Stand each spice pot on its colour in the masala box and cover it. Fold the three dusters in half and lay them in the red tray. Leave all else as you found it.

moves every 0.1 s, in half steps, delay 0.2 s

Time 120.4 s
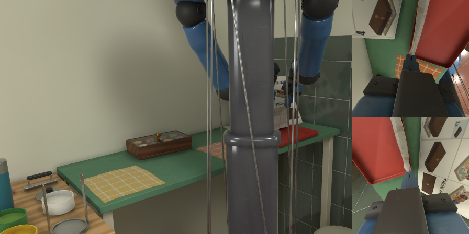C513 R643606709484596525447470579003e635550616 L601606680483596524553529421002e552561613

R510518485 L508518486503500501500
R510518485504500503500 L509516484
R508516486 L509518484503500501500
R510516485503500501500 L508518486504498503500
R510518485503500501500 L508518486
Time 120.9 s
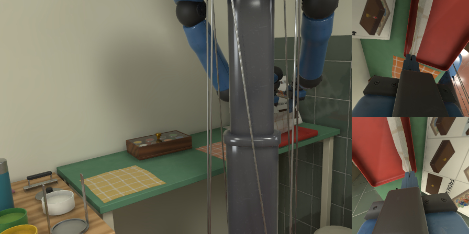C513 R646611705482595527447468578003e636554612 L604611676483595527553532421002e552562611

R510518485 L510516485501500502500
R508518486501500502500 L510518485503500501500
R508518486504500503500 L510518485503500501500
R510518485 L508516486503500501500
R510518485503500501500 L508516486503500501500
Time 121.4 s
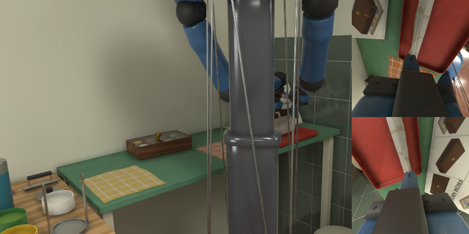C513 R649616701481594529448465578003e637557608 L607617673481594529553535422002e553562608

R507514487 L508516486501500502500
R506512490501500502500 L508514489501500502500
R505510493501500502500 L505508493
R503508494 L503506494503500501500
hold
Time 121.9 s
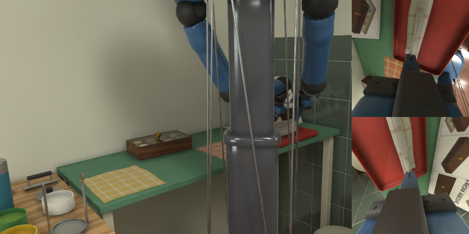C513 R651620698480593530448463577003e637559605 L609620670480593530552536423002e554562607

R501500497
hold
hold
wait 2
R503502496503498501500 L503502496
R505508493 L505508493
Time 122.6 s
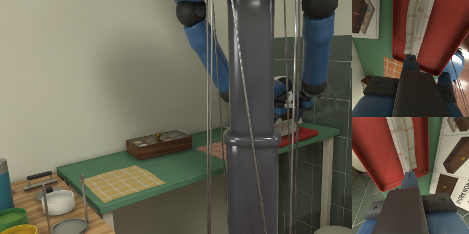C513 R651621698480593530448463577003e637559604 L609621669479593531552537423002e554562607

R508512489504500503500 L508512489501500502500
R509514488 L508514486
R508516486 L510516485501500502500
R509518484503500501500 L510516485503500501500
R510518485504500503500 L509516484503500501500
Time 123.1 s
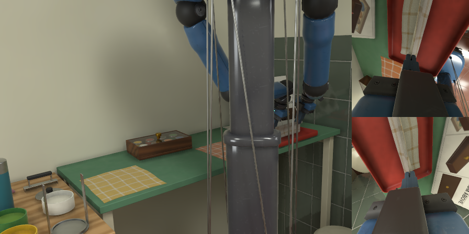C513 R653624695478592532448461576003e638560601 L611625666478592532551538423002e556562606

R510516485 L509518484504500503500
R509516484503500501500 L510518485
R509518484503500501500 L510516485
R510518485 L507516485503500501500
R510516485503500501500 L507518485
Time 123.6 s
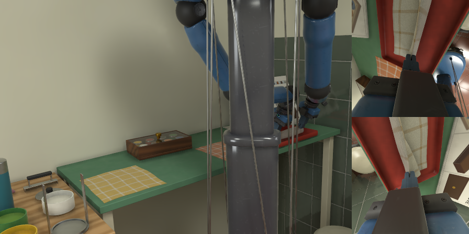C513 R656629690477591535449458575003e639563597 L614629662477591534551541424002e558561604

R510516485504500503500 L510516485503500501500
R510516485 L511514483502500504500
R510512485 L512510484
R510508485 L510508485
R508504489 L506506490
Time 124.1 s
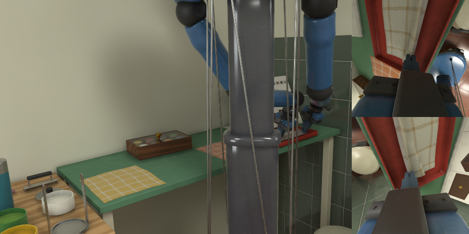C513 R659634686476590536450456575003e640564594 L617634658475590536550544425002e562560603

R504502491 L502504492
L502500495
hold
hold
hold
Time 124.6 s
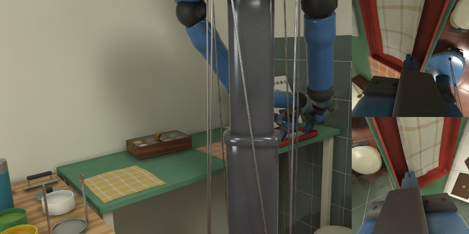C513 R660635685476590536450456575003e640564593 L618635656475590536550543425002e562559603

R500500500500500500514 L500500500500500500514
hold
hold
hold
hold
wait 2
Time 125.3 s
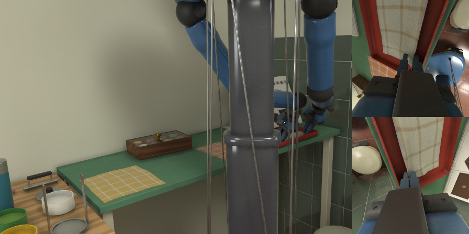C513 R660635685476590536450456575017e640564593 L618635656475590536550543425016e562559603

hold
R503484494 L503484494
R508468486500500500529 L507466487500500500529
R508450477 L509450479
R501440472 L501442472499500498500
R472456474496500497500 L471458472495500496500
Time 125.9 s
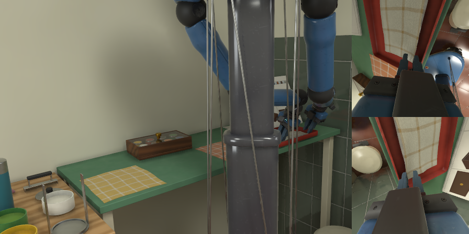C513 R661628682476590536450456575020e639566590 L619628654476590536550543425016e561560601

R443480479491500496500 L440480478493500495500
R425494484490500494500 L423496485491498496500
R422500486490500494500 L420500487490498494500
R423502485490500494500 L423502488490500494500
R427500483490500494500 L425502484492500493500
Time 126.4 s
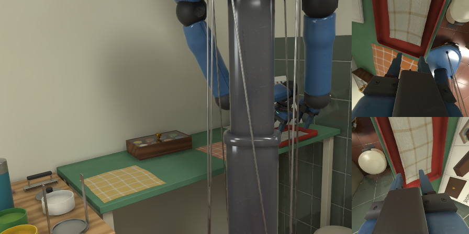C513 R647622676480593530448464577046e631570583 L604622648480594529552535422045e544569595

R427500483490500494500 L427500483493500495500
R426498486491500496500 L425500484491500496500
R425498484491500496500 L425500484490500494500
R425500484492500493500 L423500485492500493500
R425500484492500493500 L424500487493500495500
